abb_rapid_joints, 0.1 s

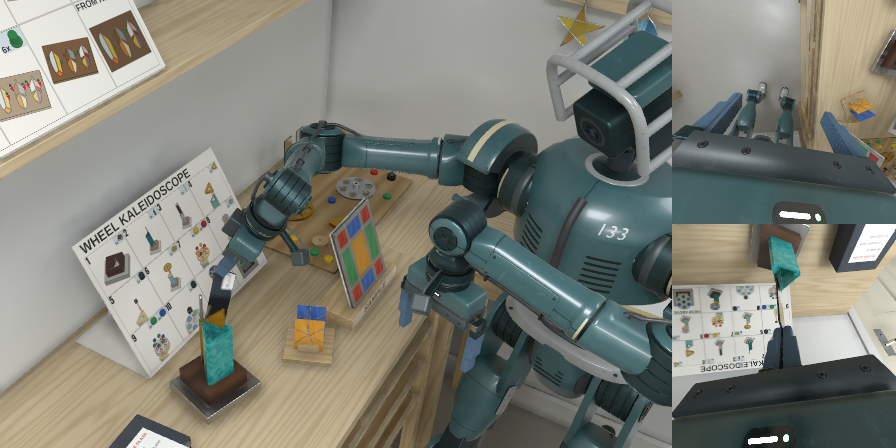R joints 83 57 -67 97 55 -108 -93, 528 -401 303, 28 -44 -85, 85 53 0, 1. L joints 103 8 -80 87 -77 102 -99, 415 -31 341, 0 0 -100, 0 -100 0, 110. Torso joints 452. Base. Camera 1119 415 1145, -58 -55 -60, -72 69 6
T_ROB_R: MoveAbsJ [83.1,56.5,-67.4,97.2,55.3,-108.4,-92.9], vmax, fine, tool0;
T_ROB_R: g_MoveTo 1.5;
T_ROB_L: MoveAbsJ [103.0,8.4,-79.9,87.0,-77.5,102.4,-98.9], vmax, fine, tool0;
T_ROB_L: g_MoveTo 110.0;
Set_torso [452.2];
Set_base [0.0,0.0,0.0];

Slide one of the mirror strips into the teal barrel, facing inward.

T_ROB_R: MoveAbsJ [82.9,56.9,-67.2,98.3,55.6,-108.8,-92.3], vmax, fine, tool0;
T_ROB_R: g_MoveTo 0.0;
Set_base [0.0,0.3,0.0];
